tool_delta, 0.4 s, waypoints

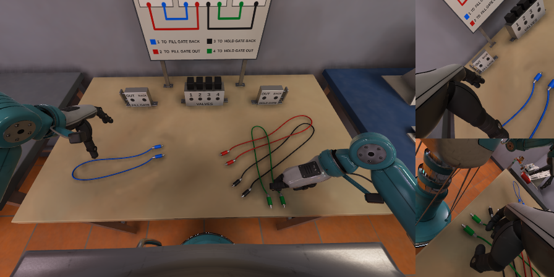R 230 494 153, 0 100 0, -100 0 -5, 20, tips 17 22 106, 17 72 107, 6 44 74. L -301 389 271, 0 100 0, 2 0 -100, 96, tips 15 12 123, 21 -106 124, 4 -106 125. Base. Head -1 56. Camera 521, 0 83 56, 100 0 0

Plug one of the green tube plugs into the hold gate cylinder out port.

R518497515500501500501t501500500i500499500m500500500 L500500500 B500500500 E501499
